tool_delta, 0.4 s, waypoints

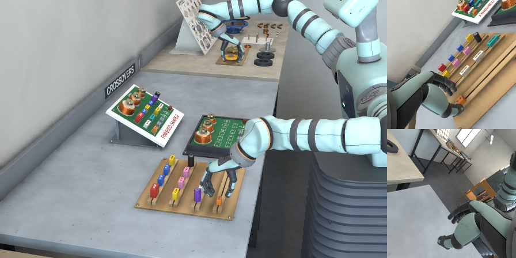R 155 544 1878, 0 100 0, 100 0 -4, 39, tips 12 13 105, 18 65 105, 3 65 105. L 71 641 1038, 0 100 0, 97 0 -22, 27, tips 12 -19 105, 20 -59 105, 5 -60 105. Base. Camera 1538, 0 41 91, 100 -1 0

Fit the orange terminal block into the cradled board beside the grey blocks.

R501500500500500500501t500500500i500500500m500501500 L500500508500500500490t501494500i500504500m500505500 B500500500
